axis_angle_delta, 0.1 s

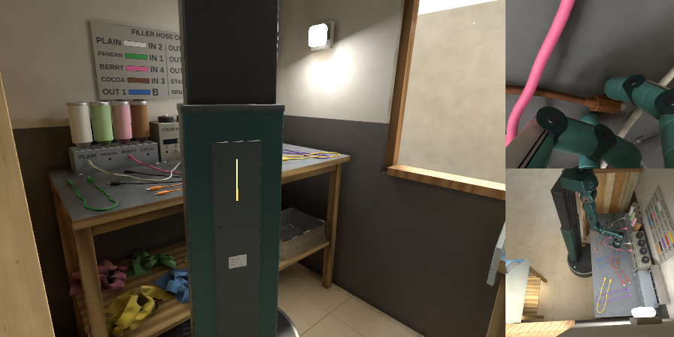R 400 41 12, 7 42 -91, 15 89 42, 35, tips 0 29 107, 20 12 153, -21 12 152. Base. Camera -789 169 298, 92 -31 -25, -32 -95 1

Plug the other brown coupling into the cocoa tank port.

position: 0.0 0.0 0.0; gripper: 0.9; thumb: 0.0 0.0 0.0; index: -1.9 -1.1 -0.8; middle: 2.0 -1.1 -0.8
base: 0.0 0.0 0.0
